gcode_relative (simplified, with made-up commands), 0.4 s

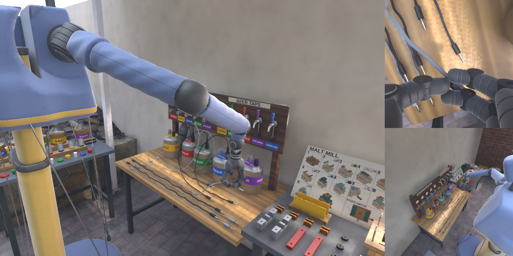R 697 -616 146, 6 6 -100, 95 -29 4, 0, tips 0 -10 159, 15 7 161, -15 0 155. Base. Camera -210 -1355 845, 61 73 -31, 77 -63 2

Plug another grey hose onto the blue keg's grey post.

G91 G1 X13.2 Y49.4 Z55.3 A15.2 B-4.4 C-20.4 S0.0
M100 (thumb) 0.0 1.2 -0.2
